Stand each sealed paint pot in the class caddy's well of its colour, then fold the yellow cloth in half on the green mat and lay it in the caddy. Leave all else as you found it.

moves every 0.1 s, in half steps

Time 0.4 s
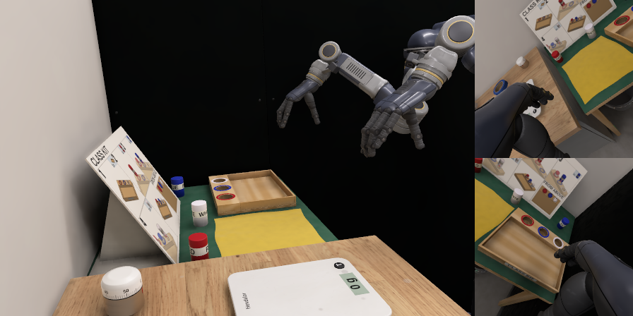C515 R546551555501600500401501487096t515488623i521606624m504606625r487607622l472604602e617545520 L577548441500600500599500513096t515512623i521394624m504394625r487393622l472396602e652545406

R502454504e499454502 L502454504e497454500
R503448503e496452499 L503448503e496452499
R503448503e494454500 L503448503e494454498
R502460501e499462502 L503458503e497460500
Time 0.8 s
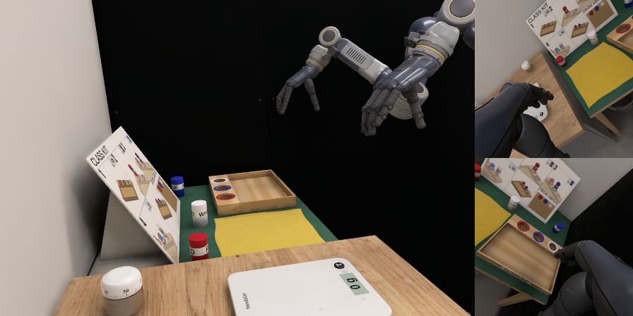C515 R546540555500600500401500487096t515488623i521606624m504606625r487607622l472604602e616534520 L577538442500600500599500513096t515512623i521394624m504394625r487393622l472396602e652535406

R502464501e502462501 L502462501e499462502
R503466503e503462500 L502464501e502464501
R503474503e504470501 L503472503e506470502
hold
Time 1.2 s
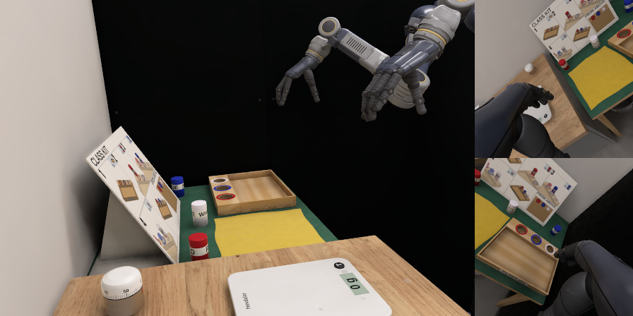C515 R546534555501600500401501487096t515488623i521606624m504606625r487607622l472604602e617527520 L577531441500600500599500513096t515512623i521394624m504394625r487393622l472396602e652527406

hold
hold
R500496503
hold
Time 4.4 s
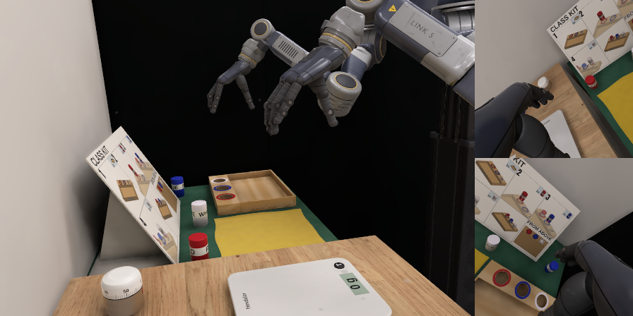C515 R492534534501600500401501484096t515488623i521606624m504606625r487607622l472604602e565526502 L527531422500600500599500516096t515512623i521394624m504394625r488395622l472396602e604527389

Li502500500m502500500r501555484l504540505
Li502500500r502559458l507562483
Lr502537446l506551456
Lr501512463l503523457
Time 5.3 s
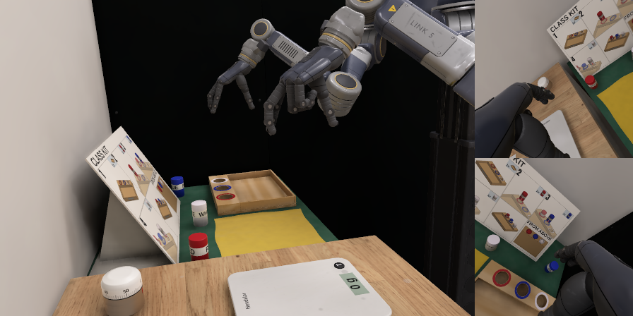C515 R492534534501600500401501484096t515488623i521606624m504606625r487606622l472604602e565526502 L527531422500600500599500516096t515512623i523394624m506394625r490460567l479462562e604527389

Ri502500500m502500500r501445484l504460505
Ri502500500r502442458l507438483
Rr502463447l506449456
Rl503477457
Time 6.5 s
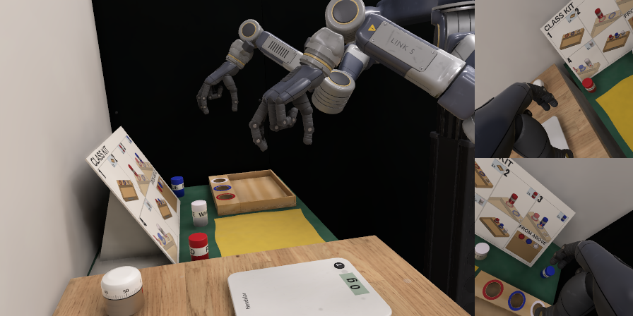C515 R481534533501600500400501490067t515506624i524587625m506589625r490540566l478539560e560524504 L517541425501600501599499515067t515494624i524413625m506411625r490459567l479461560e599531393

R463498497t500505500i500495500m501495500 L427572524499502502500t500495500i500505500m500505500e466520524
R484498500500502503500t500501500i500499500 L428572525t500499500i500501500e465516523
Rt500506500i500497500m500497500l501500499 L429570524500504503500t500493500i500503500m500503500r500500498l500499498
Rt500502500i500498500m500498500 L427570524t500498500i500502500m500502500r500500499l500499499
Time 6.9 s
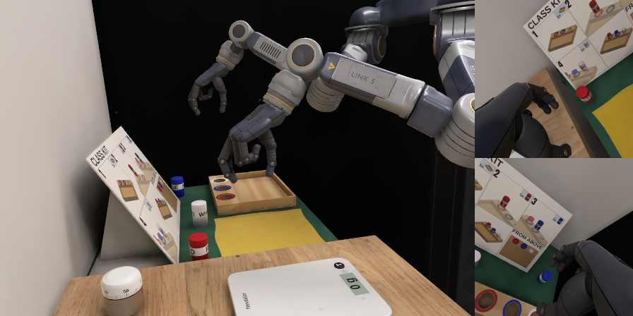C515 R476534532500600500400500493056t515512624i524583625m507583625r490540566l478539560e558523505 L500557429501600500599499513056t515488624i524417625m506417625r490459566l479461560e591535398

Rt500507500i500495500m500496500 L427572524499502502500t500494500i500505500m500504500l500500499
Rt500498500i500499500m499500500 L424572524499502502500t500502500i500501500m501500500r500500501
Ri500501500 L422568523500502503500i500499500
Rm500501500 L424562524500502503500m500499500l500500501e446496538
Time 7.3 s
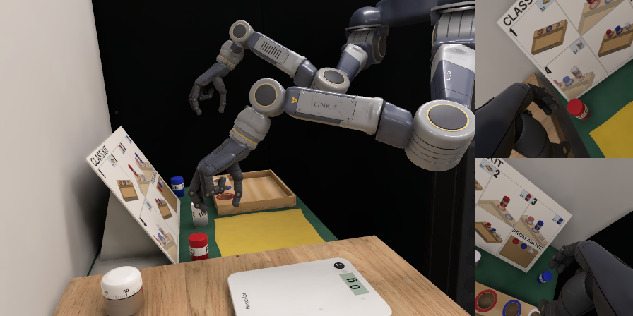C515 R476534532500600500400500493052t515514624i524580625m506581625r490540566l479539559e558523505 L483573434501600500599499511052t515486624i524420625m507419625r490460566l478461559e580537406

L431552522e446490538
L449536517e459492533
L467520511
L485506505l501500500
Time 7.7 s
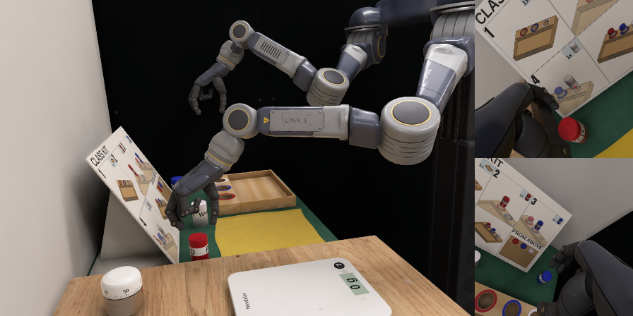C515 R476534532500600500400500493054t515512624i524581625m506581625r490540566l479539559e558523505 L471583437501600500599499510053t515487624i524419625m506419625r490459566l478461560e571535413

hold
hold
L503498503
hold
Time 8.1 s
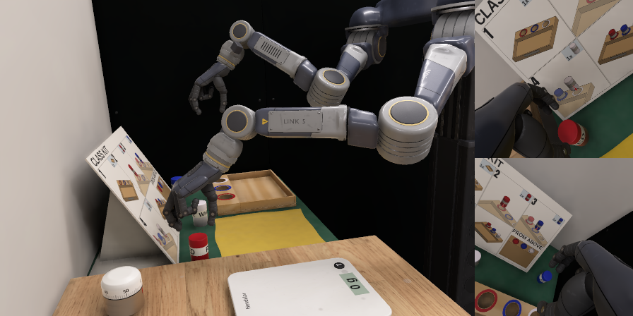C515 R476534532500600500400500493054t515512624i524581625m506581625r490540566l479539559e558523505 L471583438500600500599500510053t515487624i524419625m506419625r490459566l479461560e571536413

hold
R502498504
R503498505 L502496504
hold
L503496503
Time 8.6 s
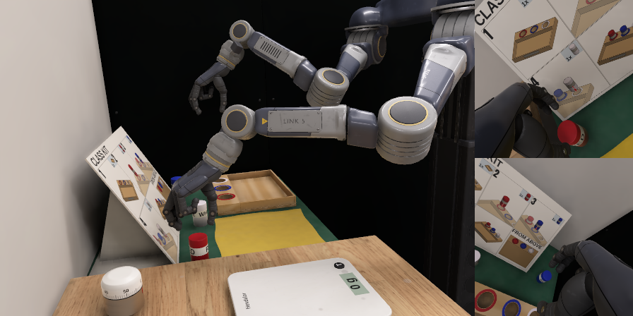C515 R476534532500600500400500493054t515512624i524581625m506581625r490540566l479539559e558523505 L470583438500600500599500510053t515487624i524419625m506419625r490459566l479461560e571535413

hold
hold
L503506500
L503518500t500499500i500501500m500501500
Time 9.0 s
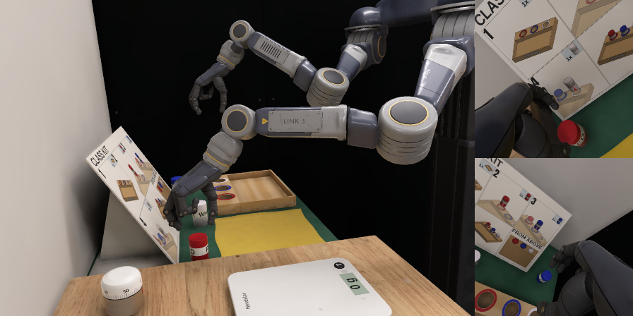C515 R476534532500600500400500493054t515512624i524581625m506581625r490540566l479539559e558523505 L471583438500600500599500510053t515487624i524419625m506419625r490459566l479461560e571536413

L503530500t500495500i500505500m500505500
L503538500
L503536500t500495500i500505500m500505500
L503530503t500496500i500505500m500505500
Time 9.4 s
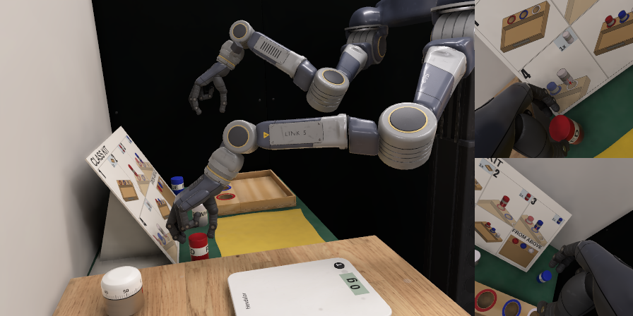C515 R476534532500600500400500493054t515512624i524581625m506581625r490540566l479539559e558523505 L471591437500600500599500510044t515483624i524424625m506424625r490459566l479461560e572539415

L504520501t500496500i500505500m500505500
Lt500496500i500505500m500505500
Lt500496500i500505500m500505500
Lt500499500i500501500m500501500
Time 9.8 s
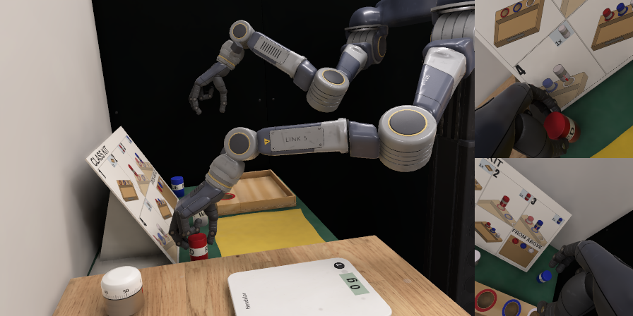C515 R476534532500600500400500493054t515512624i524581625m506581625r490540566l479539559e558523505 L471594437500600500599500510036t515480625i524429626m506429626r490459566l479461560e573540415

Lt500490498i499504499m500504498r500500498l500500498
Lt501481496i499507498m500507497r500500497
L502488501t502478494i499510497m500510496l501500497
L502472501r500500497
L500444503t502478495i499511498m500511497r500500497l501499497e491476489
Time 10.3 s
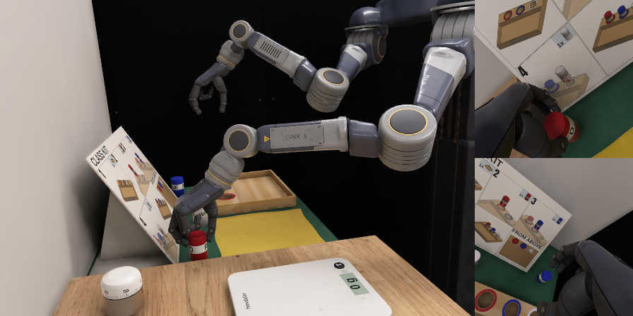C515 R476534532500600500400500493054t515512624i524581625m506581625r490540566l479539559e558523505 L471591437500600500599500510033t515478624i524429625m506430625r490460563l479461557e572539415

L502420504e487466484
L506422526500504500500r500500497l500500498
L512442560498508499500l500500498
L515468590498510499500i498511497r500499497l500500498
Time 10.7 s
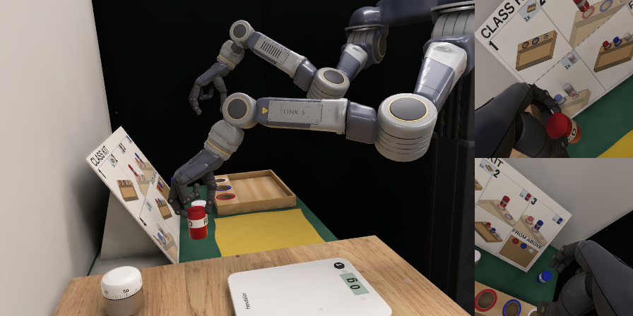C515 R476534532500600500400500493054t515512624i524581625m506581625r490540566l479539559e558523505 L472576443500600500600500508033t516478624i524430625m506430625r490460560l479460554e570534413

L518488602500512500500
L518498608500514500500r500499498l500499498e477500530
L518498608500514500500e471494533
L519498606500512500500e472496539
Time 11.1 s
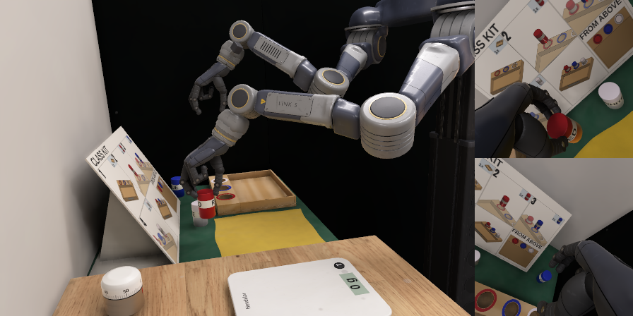C515 R476534532500600500400500493054t515512624i524581625m506581625r490540566l479539559e558523505 L475575466500600500600500498033t516478624i524430625m506430625r490459557l478459552e565534419

L519498606500512500500r500499499l500499499e472498545
L519498606500514500500e471496549
L518498605500514500500e471494552
L518502605502512501500e472494555
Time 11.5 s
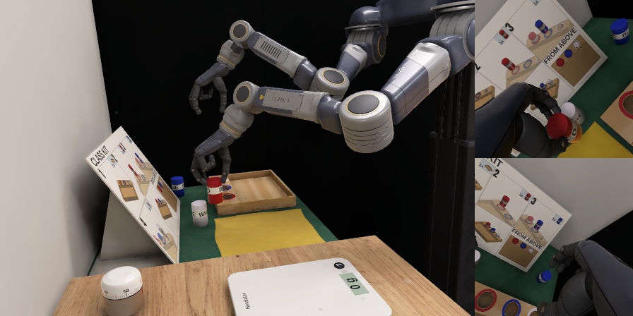C515 R476534532500600500400500493054t515512624i524581625m506581625r490540566l479539559e558523505 L478575490500600499599500488033t516478624i524430625m506430625r490458556l478458551e559533430

L518510605502510501500
L518518599500508500500
L517528591
L514530573
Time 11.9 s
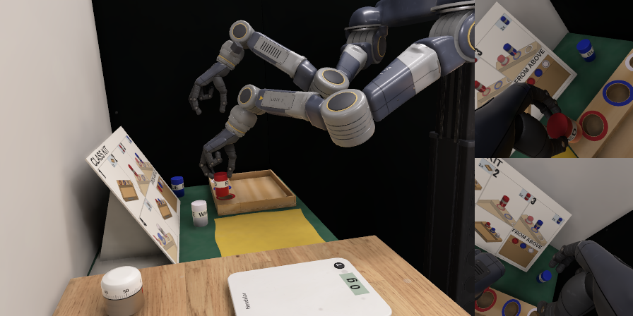C515 R476534532500600500400500493054t515512624i524581625m506581625r490540566l479539559e558523505 L482579512500600499598500482032t516478624i524430625m506430625r490458556l478458551e554533443

L509522548
L505512525
L503504508
hold
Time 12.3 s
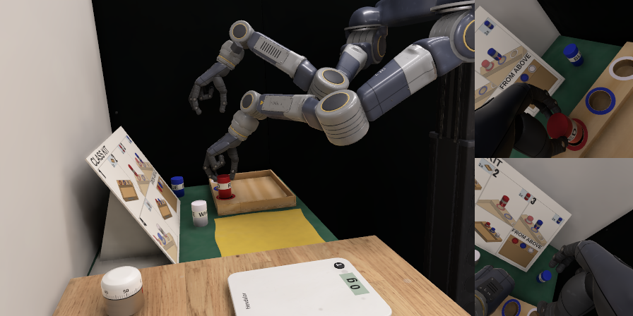C515 R476534533500600500400500493054t515512624i524581625m506581625r490540566l479539559e558523505 L482583519500600499598500482032t516478624i524430625m506430625r490458556l478458551e554534449

hold
hold
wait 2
L504498498
hold
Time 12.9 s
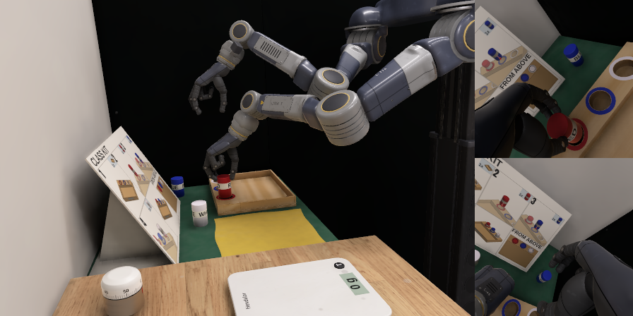C515 R476534533500600500400500493054t515512624i524581625m506581625r490540566l479539559e558523505 L483583519500600500598500482032t516478624i524430625m506430625r490458556l478458551e554534449

hold
L501498498
L498498496504500495500
L497498495507500492500e495492496
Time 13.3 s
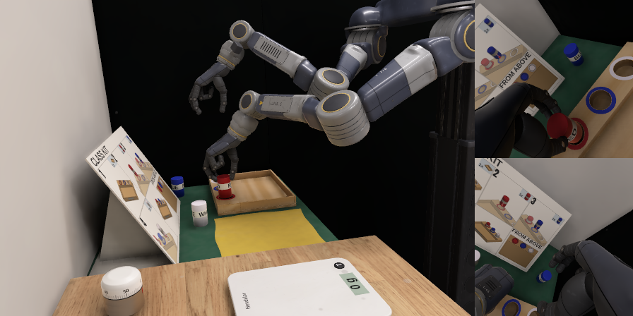C515 R476534533500600500400500493054t515512624i524581625m506581625r490540566l479539559e558523505 L482583518502600502598498482032t516478624i524430625m506430625r490458556l478458551e554534449

L495498493507500492500
L495498493507500492500
hold
L501498498501500498500
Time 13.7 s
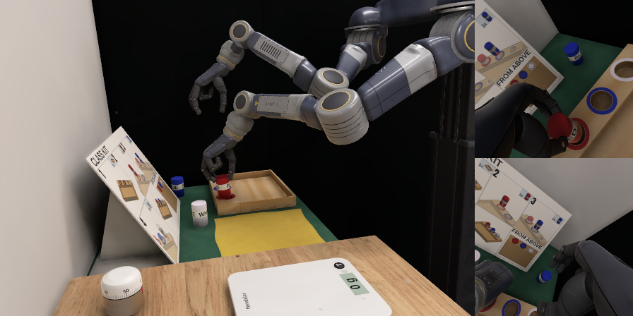C515 R476534532500600500400500493054t515512624i524581625m506581625r490540566l479539559e558523505 L481583518507600505598495482032t516478624i524430625m506430625r490458556l478458551e553533448

hold
hold
L503508500
L504520498
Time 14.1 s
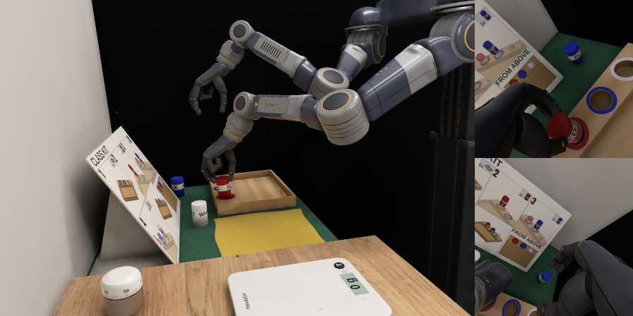C515 R476534533500600500400500493054t515512624i524581625m506581625r490540566l479539559e558523505 L481585517507600505598494482032t516478625i524430625m506430625r490458556l478458551e553533448

L504526498
L503526500
L503526500
L502522501t501484496i499508498m500508497r500499499
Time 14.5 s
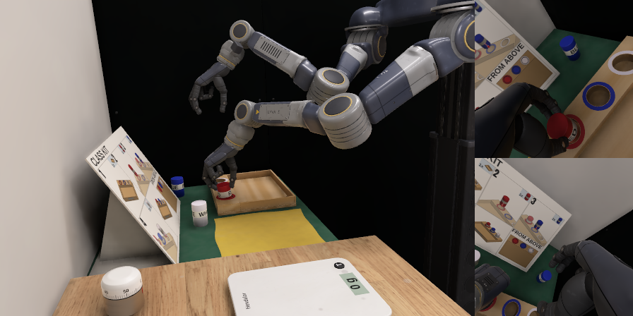C515 R476534533500600500400500493054t515512624i524581625m506581625r490540566l479539559e558523505 L482589518507600506598495482033t516479625i524431625m506431625r490458556l478458551e555536449

L501516498498500499500t500494499i500502500m500502500r500499500
L501512496t499499500i500498501m500498501r500501500
Lt499501500i500497500m500496501r500501500
Lt499502500i500496500m500496500
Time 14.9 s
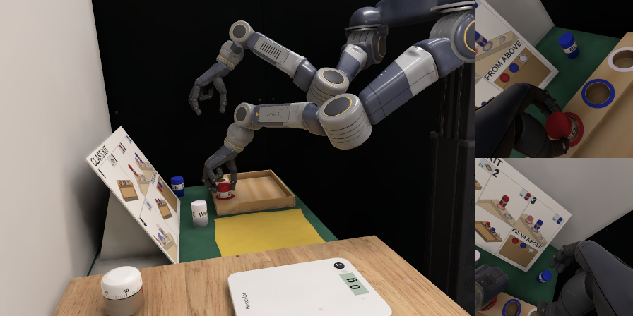C515 R476535533500600500400500493054t515512624i524581625m506581625r490540566l479539559e558523505 L481591517508600505598494482038t516481625i524428625m506429625r490458556l478458551e555536449

Lt500503500i500496500m500495500
Lt500508499i500491500m500491500r500502503l500501504
Lt500506500m500492500r500501506l500501503
Li499495500r500501505l501502505
